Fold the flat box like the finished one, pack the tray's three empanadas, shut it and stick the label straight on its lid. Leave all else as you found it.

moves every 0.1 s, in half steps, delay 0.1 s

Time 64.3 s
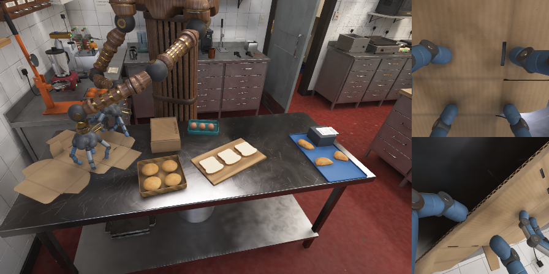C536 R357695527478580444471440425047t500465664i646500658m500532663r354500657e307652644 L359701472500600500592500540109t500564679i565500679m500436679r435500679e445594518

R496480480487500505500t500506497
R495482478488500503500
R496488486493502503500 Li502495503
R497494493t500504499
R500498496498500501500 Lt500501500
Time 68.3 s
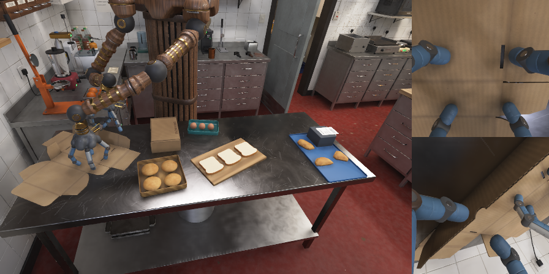C536 R351685523480582446472442423047t500466665i645500658m500533664r356500658e305651642 L358701471499600499591501541108t500563679i566499678m500436678r439502679e444594518

R498502460484498504500t500502499 Lt500501501r503501501
R492502456486498504500t500505500m500495500 Li508508503r502501501
R486504452489500505500t500499501m500495500 Lt500502500i506507502r501500501
R484508446489500505500t500500501m500497498r501500501 Li504506501r500500501
R484518448486500504500t500500499i497500503m500497497r504500504 Lt500503500i502504501r500499501
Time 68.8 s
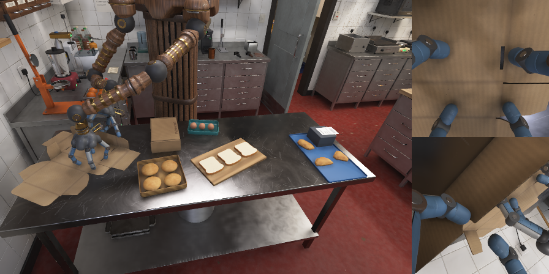C536 R350686512476572435476431432039t500469663i646500658m500528663r354500657e306652640 L358701471499600501591501541108t500563679i571504680m500436678r439502678e445594518

R484526452484500504500t500502499i495500505m500496497r505500505 Li500503501r500499501
R485532459485500506500t500503499i493500505m500495498r506500505 Li498503501
R488530468487500505500t500503499i496500503r503500502 Li497502502r500499502
R493520479t500502501i497500502m500496499r501500501 Li495501502r499498502
R493514483i495500504r505500503 Li496500502
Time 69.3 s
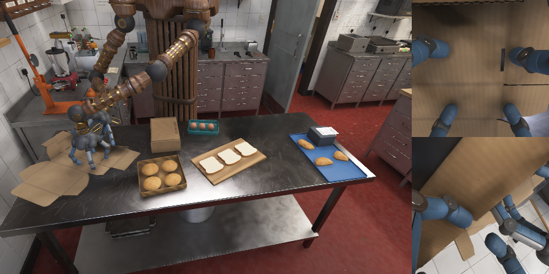C536 R347691501474564428479423440029t500473658i639500663m500522659r360500663e309654639 L358701472499600500591501541109t500564679i571504679m500436678r436501678e444594518

R500494500502500499500t500500502i494500505m500497499r506500505 Li496500501
R507474521507500497500i492500506m500499499e487492499
R515468541513500495500t500498504i510500492m500508504r490500492e486490502 Li495499501
R518468553517500493500t500495505i512500490m500511505r490500492e490492502 Lt500497500i495497500m500503500r504499501
R512472558523500492500t500492505m500512504r492500493e492492501 Lt500493499i489496499m500508499r508498500
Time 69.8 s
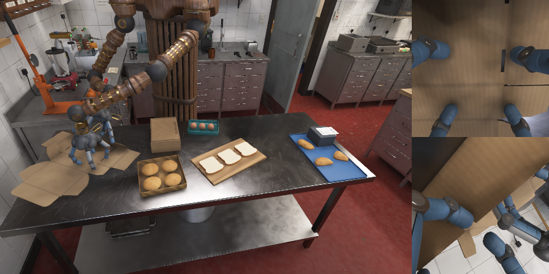C536 R348688506476570433477429434027t500474660i634500667m500520659r363500665e307652638 L358701472499600500591500541110t500566679i570504679m500436678r435501678e444594518

R503476558527502491500t500495503m500505501r497500497e490490498 Lt500490498i484497498m500513498r513499499
R486474554528502490500t500492503m500508503
R473472549532500488500t500498499m500502500 Lt500495500i486498500m500505500r511500500
R468470548535500490500t500497502m500507506r499500499 Lt500501501i489498501m500497501r507500501
R471470545531500491500t500497505m500507507 Lt500503501i493499501m500494501r505500501
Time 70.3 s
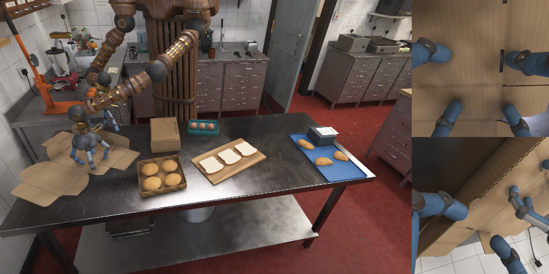C536 R346681521483586452471449419050t500464665i646500658m500533664r355500658e303649638 L358701472500600500591500540091t500558677i565501677m500447677r437500677e444594518

R484480529519500494500t500495506 Lt500504501i496499502m500493502r503500501
Rt500498503 Li499499502m500492502
Rt500498502 Lt500504501r502499501
Rt500501500 Lt500505501i500499501m500492501r501499501
Rt500501499
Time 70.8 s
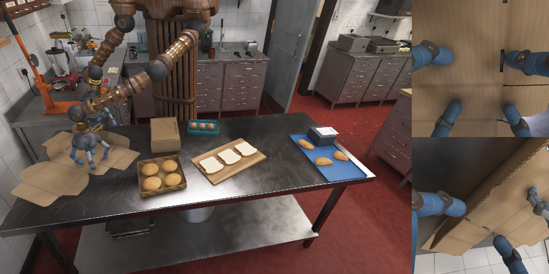C536 R343677528487593464469462413060t500461671i646500658m500540671r354500657e301647636 L358701472500600500592500540093t500558678i562501677m500445677r436501677e444594518

Lm500492501
R500502500t500499500 Li501499502
R500504500 Lr500499501
hold
Lm500494502
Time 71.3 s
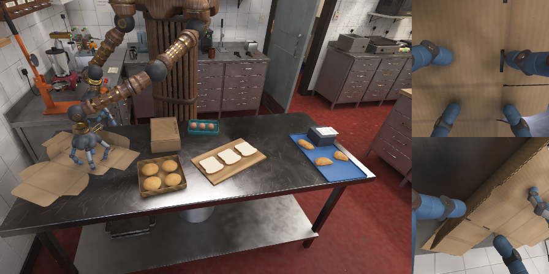C536 R342677528487593465469462413060t500461670i646500658m500540671r354500657e301647636 L358701472500600500592500540096t500558677i562501677m500442677r436501677e444594518

hold
hold
R475508533509498490500
R446514567517496480500
R434516580520496476500
R436518579520496476500e476478577
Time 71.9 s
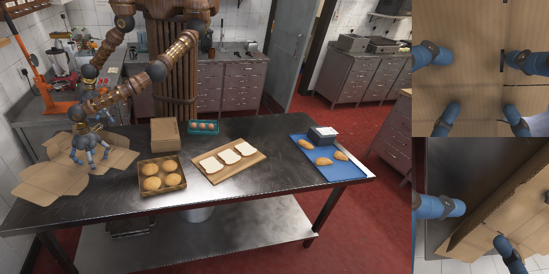C536 R335679538497596472467472410060t500460671i646500658m500540671r354500657e299646645 L358701472500600500592500540097t500558677i562501677m500442677r436501677e444594518

R437518577521496478500e454450570
R438518574521496478500e458448564
R441524565521498478500e479468552
R449534548518498481500e477468534
R470546511511498491500e468464503
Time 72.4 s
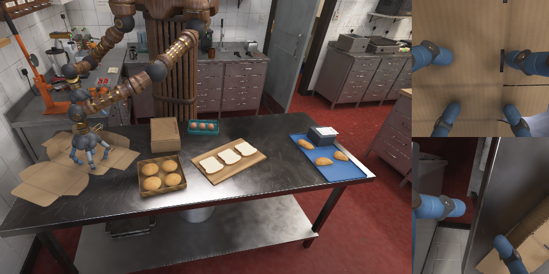C536 R319686558518598490467496406060t500460671i646500658m500540671r354500657e292637665 L358701472500600500592500540097t500558677i562501677m500442677r436501677e444594518

R487550475e481484476
R488532451497500503500
R481508441489500505500
R484494437484500503500
R490490437482500503500
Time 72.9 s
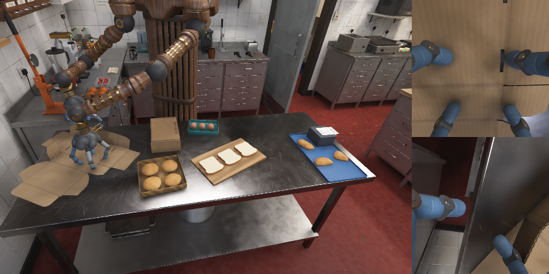C536 R313694548519597488468495405060t500460671i646500658m500540671r354500657e288633660 L358701472500600500592500540097t500559677i562501677m500442677r436501677e445594518

R506490437482500503500
R523492438479500502500m499500500
R543498447476500504500e519524494
R555504461475500507500
R560508477476500506500m501500500
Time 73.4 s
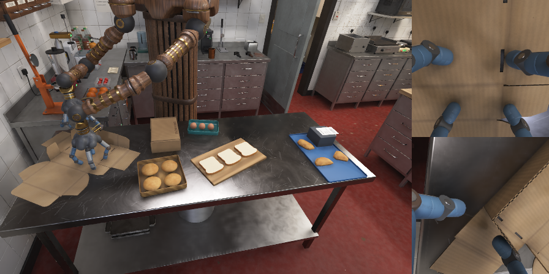C536 R319692531516594470468476408060t500460671i646500658m499540671r354500657e290637654 L358701472500600500592500540097t500559677i562501677m500442677r436501677e445594518

R560512487480500504500
R553516501486500504500
R546516515491500504500m502501500
R542516521493500503500m502501500
R538516518494500502500m502500500
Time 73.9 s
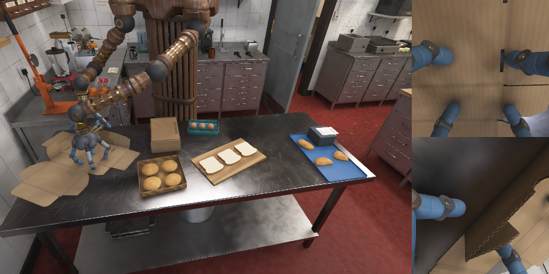C536 R333696531512589457470462413061t500460671i646500658m499540671r354500657e300646661 L358701472500600500592500540097t500559677i562501677m500442677r436501677e445594518

R524510511496500502500
R504500500m502499500
R480472483
R467450468499500503500
R491460465490500507500m500499500
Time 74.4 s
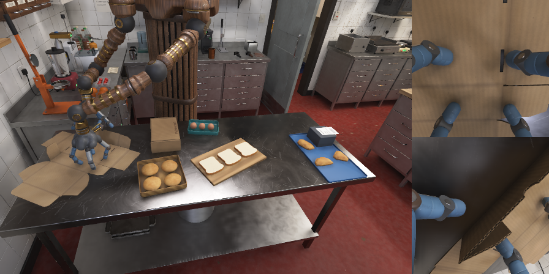C536 R333693530511588454470459414061t500460671i646500658m501540671r354500657e302647663 L358701472500600500592500540097t500559677i562501677m500442677r436501677e444594518

R523480466481502510500m499499500
R529488466481502510500
R517490462486502508500m499500500
R505490461491502504500
R497490468496500502500
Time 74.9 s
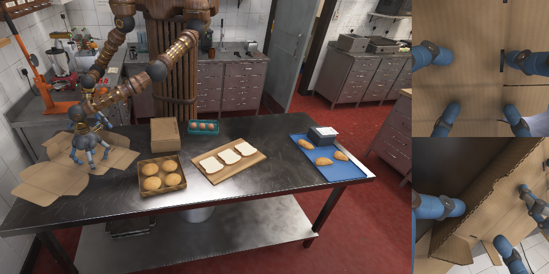C536 R336687520504582443473446420060t500460671i646500658m500540671r354500657e304650658 L358701472500600500592500540097t500558677i562501677m500442677r436501677e444594518

R485484506511500495500
R469474544527500491500
R453462542532500488500e443450472
R442454522534500488500
R436448514536500487500
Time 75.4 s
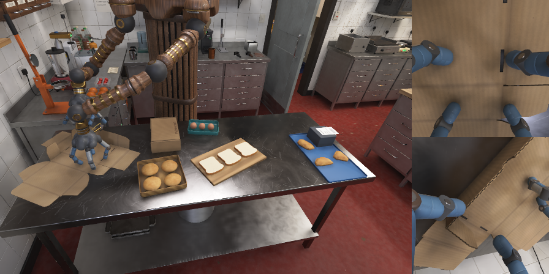C536 R328681525509590458469463412060t500460671i646500658m500540671r354500657e297644653 L358701472500600500592500540097t500558677i562501677m500442677r436501677e444594518

R434444517534500488500
R429440528530498489500
R425442538527498491500
R423448539523494492500e457438497
R427460533517488495500t500501500m500499500e460438498
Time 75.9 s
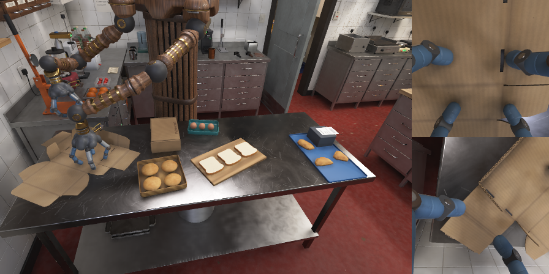C536 R309665533520597485468491406060t500460671i646500658m500540671r354500657e283628643 L358701472500600500592500540097t500559677i562501677m500442677r436501677e445594518

R445486515510478498500t500501499m500499499e460434498
R469514498501468502500t500502499m500499500e468446492
R481526486495466504500t500503499i499500501m500496499r502500502e486472487
R485528485495466504500t500501498i501500500m500499497r500500501
R485528485495466504500t500501500i500500501m500498499
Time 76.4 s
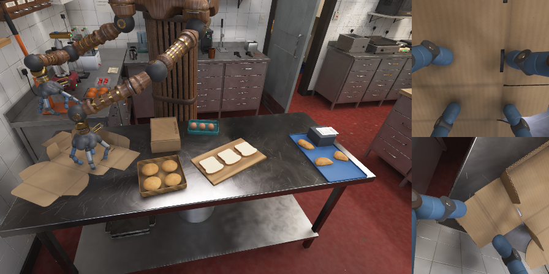C536 R297666535522597494494495400055t500463670i645500658m500538670r355500658e274614642 L358701472500600500592500540097t500559677i562501677m500442677r436501677e445594518

R486528487493466505500t500504498i494500505m500494497r504500504
R486528487493466505500t500501499i499500500m499500500r501500500
R485528485493466505500t500502499i499500501m500496498r501500500
R485530485493466505500t500498499i504500497m500502498r497500497
R485530485493466505500t500500499i502500499m500500499r498500498
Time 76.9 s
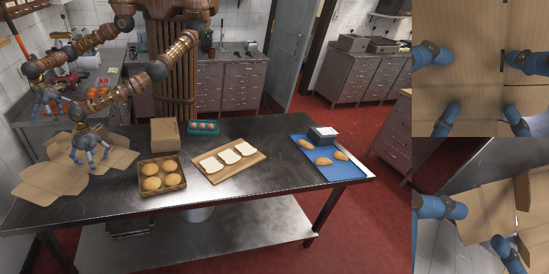C536 R292674531521598496528490405050t500465668i644500659m500534668r357500659e274613638 L358701472500600500592500540097t500559677i562501677m500442677r436501677e445594518

R485528485493466505500t500504497i497500503m500496498r503500503e497490484
R485528485493468505500t500501499i500500499m500501500r499500500
R486528487493468505500t500502498i499500501m500497498r502500502
R486528487493466505500t500499499i502500498m500503501r498500498
R485526485493466505500t500501499i499500500m500498499r501500501
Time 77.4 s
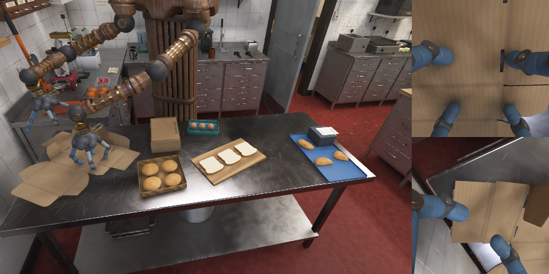C536 R288682527518598496558486420047t500467665i645500659m500533665r356500659e274612634 L358701472500600500592500540097t500559677i562501677m500442677r436501677e445594518

R487528484493466505500t500499499i500500499m500501498r498500498
R486530487495466504500t500501499i502500498m500500499r499500499
R486528487495466504500t500504497i502500498m500495497r505500504
R485526485493466505500t500500499i505500495m500501500r499500499e499494483
R485528485493468505500t500503498i503500497m500494496r502500502e499494483
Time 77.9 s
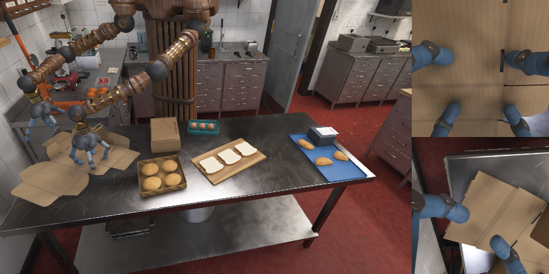C536 R283691523516599497582485445043t500469662i640500663m500531664r357500660e275612629 L358701472500600500592500540097t500559677i562501677m500442677r436501677e445594518

R485528485493468505500t500499501i505500496m500501500r497500497
R487526486493468505500m500501500
R492516492495480504500
Ri504500496
hold
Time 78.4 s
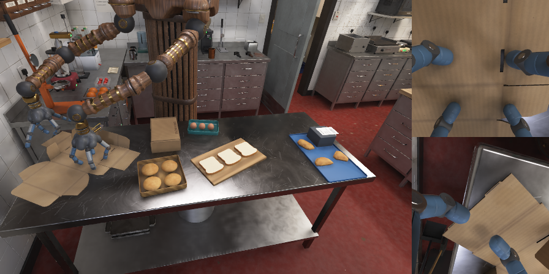C536 R279697520513599496594486468044t500468663i643500660m500532663r355500658e275611626 L358701472500600500592500540097t500559677i562501677m500442677r436501677e445594518

Ri503500497
Ri505500496
hold
Ri503500497
R504500498
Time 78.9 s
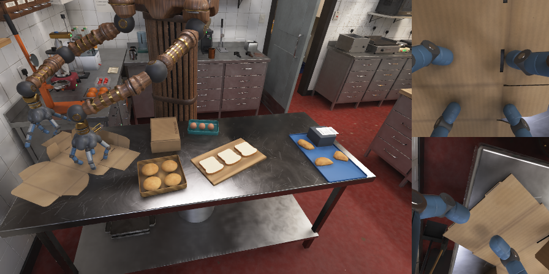C536 R279697520513599495594486468044t500468663i646500657m500532663r354500657e275611626 L358701472500600500592500540097t500559677i562501677m500442677r436501677e445594518

hold
hold
hold
R507522510
R512544519
R513542514
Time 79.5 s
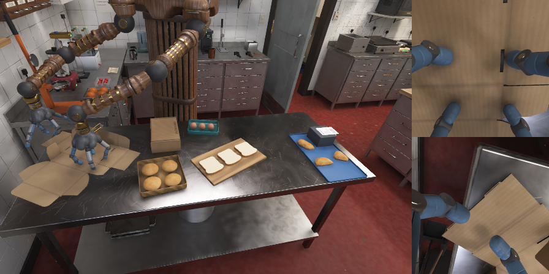C536 R280699521513599496594486468044t500468663i646500657m500532663r354500657e275612627 L358701472500600500592500540097t500559677i562501677m500442677r436501677e445594518

R510526504
R512514497
R515504494
R519504494t500499501e502498488
R519504494
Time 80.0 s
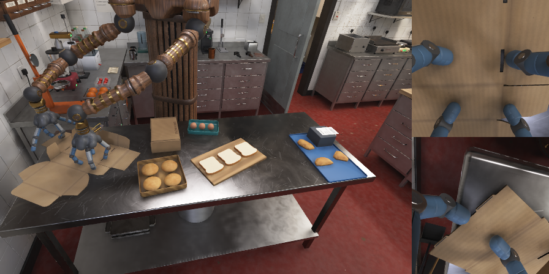C536 R283705522513599495594486468044t500469662i646500657m500532663r354500657e277616628 L358701472500600500592500540097t500559677i562501677m500442677r436501677e445594518

R517504495t500499501
R517504495t500501501
R514502496499500494500
R512498497497500488500t500504500
R508492499494500481500t500506499
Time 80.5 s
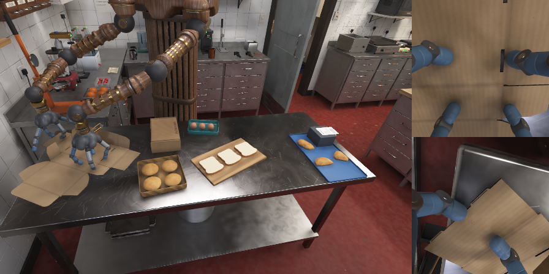C536 R285704521513599496593486467049t500463664i646500657m500532663r354500657e277615627 L358701472500600500592500540097t500559677i562501677m500442677r436501677e445594518

R506488499492500475500t500507498
R506484498490500472500t500509497
R506482498489500470500
R507484497489500470500t500510496
R507484497489500470500t500511495
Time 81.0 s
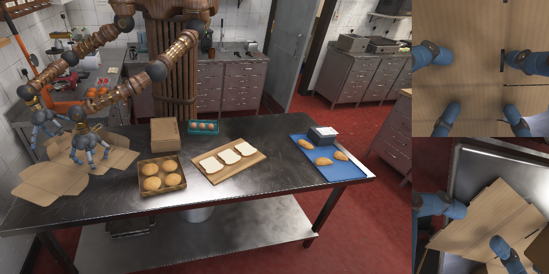C536 R284701522533594489588465469050t500463666i646500657m500532663r354500657e278619631 L358701472500600500592500540097t500559677i562501677m500442677r436501677e445594518

R511484495489500470500t500511495e510514498
R514484496489498470500t500511495e510514493
R514486496489498474500t500509496e509514492
R516488496491500480500t500507497
R521492493496500484500
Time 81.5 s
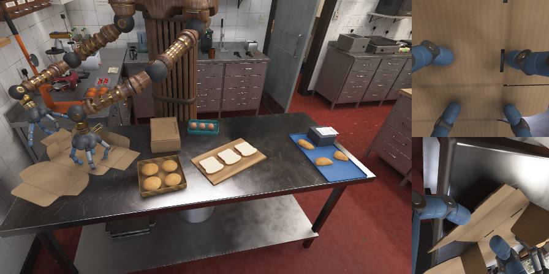C536 R284695522555581480576441473042t500471661i646500657m500532663r354500657e280622632 L358701472500600500592500540097t500559677i562501677m500442677r436501677e445594518

R527498491498498490500t500499502m500503501
R534500488499498492500t500496504
R532496488497500493500t500495502m500501500
R539494485497500493500t500493508m500505507
R549492481498500494500t500492510m500501501
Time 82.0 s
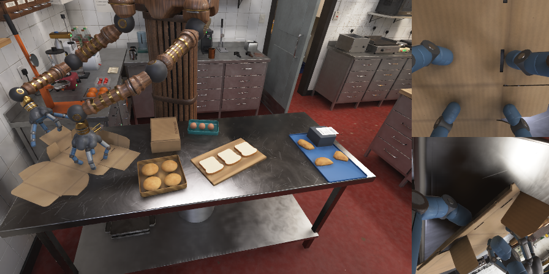C536 R291694519563575478571434475044t500470662i646500657m500534664r354500657e282625631 L358701472500600500592500540097t500559677i562501677m500442677r436501677e445594518

R555488476498500496500t500487512m500506507e506508489
R557484471498500496500t500493507m500499498e504504485
R557476469499500498500t500496501m500505505e504500483
R557470469502500504500t500505498m500495494
R557464469505500511500t500509490m500501501
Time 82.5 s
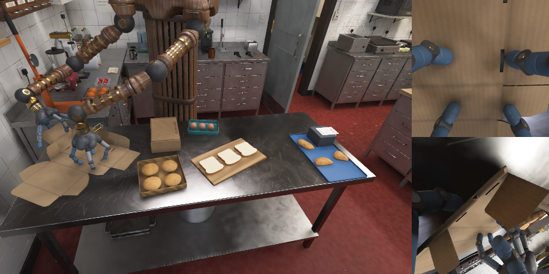C536 R305690513565572477568431476064t500454676i646500657m500538668r354500657e284627629 L358701472500600500592500540097t500559677i562501677m500442677r436501677e445594518

R559462470506500519500t500506496m500506508
R559472475507500527500t500497502m500513512r499500500
R549486481509500527500t500504499m500502503e485464465
R494496502t500501504m500503503r501500501e487476490
R432500525498500496500t500505501m500499500e492496521
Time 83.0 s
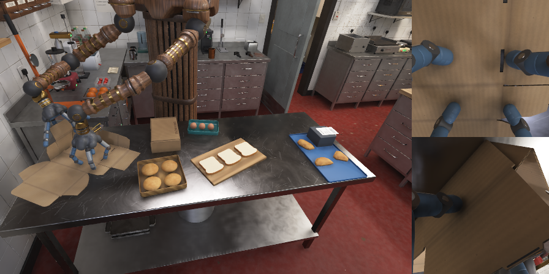C536 R319683506550585483580447471072t500455674i646500657m500546677r353500656e281620622 L358701472500600500592500540097t500559677i562501677m500442677r436501677e445594518

R404492535495500489500t500496505m500506503r501500500e490496533
R406480534t500488503m500510501r496500497e485486526
R417460529500500500500t500483503m500514502r495500496e478470516
R431442523503500507500e473456509
R456424514508500518500r499500499e470438500
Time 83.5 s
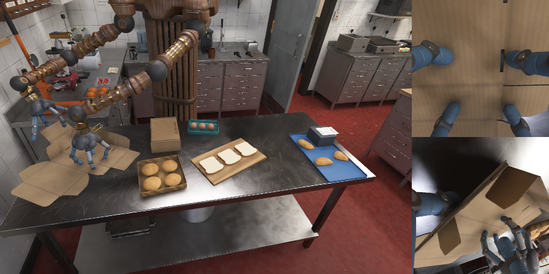C536 R297678514553583481578444473088t500447678i646500657m500554678r355500658e277616629 L358701472500600500592500540097t500559677i562501677m500442677r436501677e445594518

R484418504511500526500m500502500e471432488
R500448500508500518500e482454484
R504484498502498506500e494484492
Rr498500498
hold
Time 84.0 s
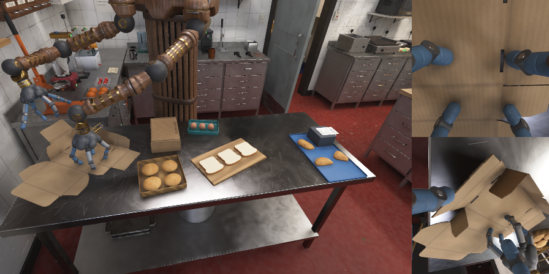C536 R291663516540591486586458470100t500440679i646500657m500560679r356500659e271604629 L358701472500600500592500540097t500559677i562501677m500442677r436501677e445594518

hold
Rt500493502i495500505m500507502r503500502
Rt500476504i484500512m500524503r514500510
Rt500461502i472500518m500536502r526500516
Rt500463498i469500517m500538498r522500512
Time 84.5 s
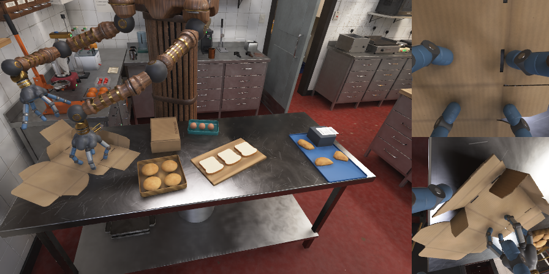C536 R291663516540590486585457470117t500431681i641500662m500568681r363500665e271604629 L358701472500600500592500540097t500559677i562501677m500442677r436501677e445594518

Rt500476497m500529496r516500507
Rt500486497r510500503
Rt500492498
hold
Rt500500499r501500500
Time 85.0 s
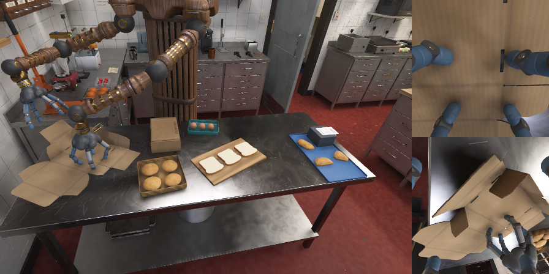C536 R291663516540590486585457470196t500390679i611500679m500609679r389500679e271604629 L358701472500600500592500540097t500559677i562501677m500442677r436501677e445594518

R503500497501502502500t500507500i496500500m500497500r503500500 L505530507
R508500479505512507500t500512500i491500500m500491500r508500500 L500510500500496500500
R513498460509522511500t500512500i488500500m500488500r512500500 L493486494500494500500
R518498451510526513500t500509500i488500500m500489500r511500500 L492470501500494500500t500503501
R520496455508526514500t500506500i488500500m500489500r511500500 L495462519t500502500i502500500m500497500r499500501
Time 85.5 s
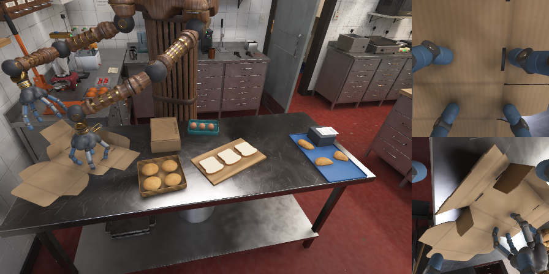C536 R292664511535593486584462461181t500400679i602500679m500600679r399500679e271602625 L357700471500600500591500542105t500563678i563500679m500438679r436500678e444594518

R521494458508526514500t500505500i488500500m500489500r511500500 L502474545498498501500
R520496459508526514500t500505500i488500500m500489500r511500500e512474436 L504488561t500501500e515488489
R519500457508524514500t500506500i488500500m500489500r511500500 L503494564
R515500454508524514500t500507500i488500500m500488500r511500500 L499496559
R515502452510526513500t500508500i488500500m500488500r511500500 L500506552
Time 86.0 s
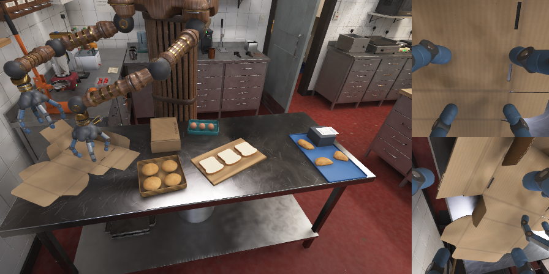C536 R296663498520597488575477438155t500410679i583500679m500584679r415500679e273596611 L356695482500600499590501544110t500565679i565500679m500436679r435500679e451589514

R516500452511526515500t500509500i488500500m500488500r511500500 L502512540502500499500
R520498450511526515500t500509500i488500500m500488500r512500500 L503520523
R520498450509528516500t500509500i488500500m500488500r512500500 L502526510
R516498456508524514500t500509500i488500500m500488500r512500500e538476427 L502528504
R513498464507520512500t500510500i488500500m500488500r512500500 L503524501
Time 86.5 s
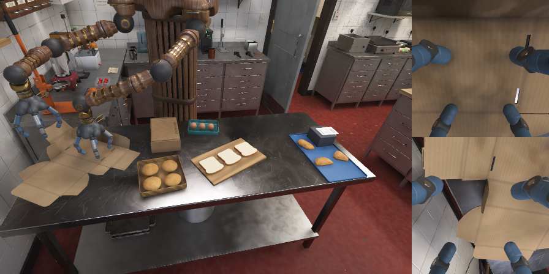C536 R299664484505600496558494419123t500424679i565500679m500566679r432500679e281591591 L356699491500600500590500544110t500565679i565500679m500436679r435500679e452592514

R513498469507518510500t500511500i488500500m500488500r512500500 L505524502e482514510
R513502469506516508500t500512500i488500500m500488500r513500500 L505534502i499499501
R508516477507510506500t500512500i488500500m500487500r513500500 L505536502
R504528490507504501500t500512500i488500500m500487500r513500500 Li499498502m499499501r500498501
R500534496506502499500t500512500i487500500m500487500r513500500
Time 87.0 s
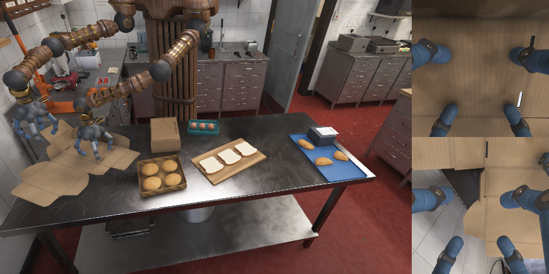C536 R302665476496600503545505411088t500441679i548500679m500548679r451500679e291587576 L356701491500600500590500544109t500565678i566501678m501436678r435501678e450592515

R499534498507500497500t500512500i487500500m500487500r513500500 L506536504i498498502
R501532497507500497500t500512500i487500500m500487500r513500500 Lm499498502r499497502
R501532497508500499500t500512500i494500500m500494500r506500500 Li498497502
R504532498508500499500t500512500i495500499m500495499r506500499 Lt500499501
R502534499507500497500t500512500 Lm499497501
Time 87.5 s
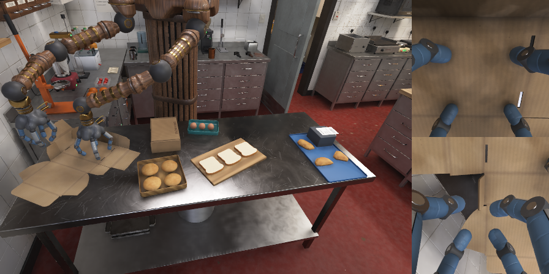C536 R302674475498599511544511411051t500460679i530500679m500530679r469500680e297591571 L356701491499600500590501544109t500565679i565501678m500436679r435501678e450593515

R499536498506500498500t500505497i489500495m500489495r512500495 Lr499496502
R499538498506500499500t500502500i499500500m500499500r502500500 Li498497502
R501540497508500499500t500502499i498500499m500498499r502500499 Li498496502
R501542497508500499500t500511496i489500494m500489494r511500494 Lm498496501
R501542497508500499500t500500501i503500501m500503501r497500501 Lr499495502
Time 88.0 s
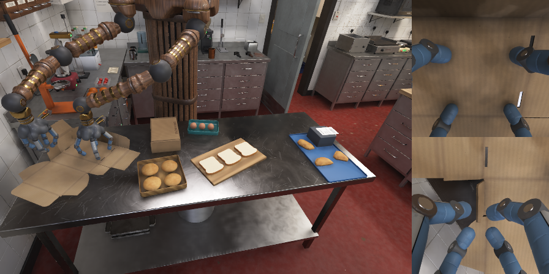C536 R302685475501598518544516412036t500470678i525500677m500525678r475500678e306595564 L356701491500600500590500544109t500565679i565501679m500436679r435501679e450592515

R501542497508500499500t500499500i500500501m500499500r501500500
R502538499506500499500t500504498i494500497m500493497r507500497
R503534501504498500500t500500501i502500501m500502501r499500501
R503526501504498498500t500504499i496500498m500496498r504500498 Lr499495502
R503512501t500496503i509500505m500510505r490500505 Li497496502m498496501
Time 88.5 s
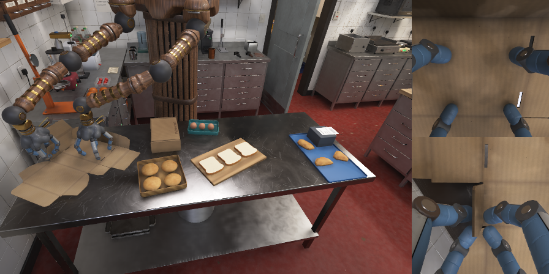C536 R302696475503597525545521413022t500476676i519500674m500518674r482500674e323598554 L356701491500600500590500544109t500564679i565501679m500436679r435501679e450592515

Ri507500503r492500503 L505538502i497496502
Rm500507503e497500503 Lt500500499i497496501
Rr497500501 Lr499494502
Lt500501499m499496500
Rt500503500i497500500m500497500r503500500 Lt500501500i498495501
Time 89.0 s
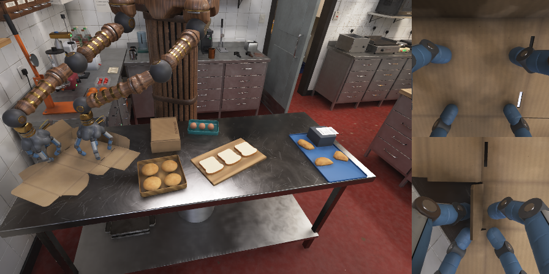C536 R302698474504596526545522414035t500473679i527500679m500527679r473500679e331598550 L356701491499600500590501544109t500564679i565501679m499435679r435501679e450593515

Rt500505500i496500500m500495500r505500500
Rt500505500i495500500
Rt500505500i495500500m500495500r505500500
Rt500505500i495500500m500495500r505500500 Lm500498500
Rt500505500i495500500m500495500r505500500
